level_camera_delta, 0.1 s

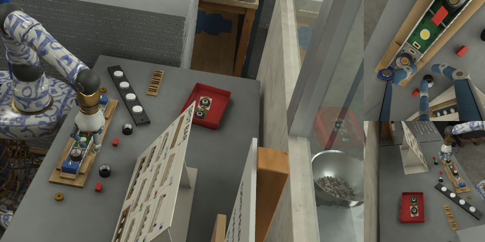R -197 1034 1049, 0 100 0, 100 0 3, 35, tips 0 -25 146, 22 13 146, -22 12 146. Base. Camera 1110, 6 65 76, 100 -10 0

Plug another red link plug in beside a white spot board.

R510502470499550499499t500500500i500500499m500500500 B500500500
